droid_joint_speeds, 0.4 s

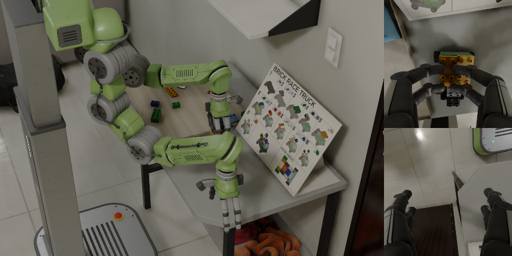R joints 55 -6 46 78 107 163 -30, 311 -530 101, 0 0 -100, 14 99 0, 126, tips 18 -74 147, 18 74 147, -18 74 147, -18 -74 147. L joints -37 18 35 51 137 126 -106, 490 -127 66, 1 -5 -100, -15 -99 5, 10, tips 18 14 131, 18 -13 130, -18 -12 130, -18 12 130. Torso joints 651. Base. Camera -323 -1700 1439, 32 72 -61, 91 -41 0

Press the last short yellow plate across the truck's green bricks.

[0.00, 0.00, 0.00, 0.00, 0.00, 0.00, 0.00, 0.00, 0.000, 0.000, 0.000, 0.000, 0.000, 0.000, 0.000, 0.000, 0.000, 0.000, 0.000, 0.000, -0.03, 0.12, -0.06, -0.14, -0.08, 0.02, -0.01, 0.93, 0.000, 0.003, 0.007, 0.000, -0.017, 0.011, 0.000, -0.019, 0.012, 0.000, 0.019, 0.012, 0.000, 0.000, 0.000, 0.000]
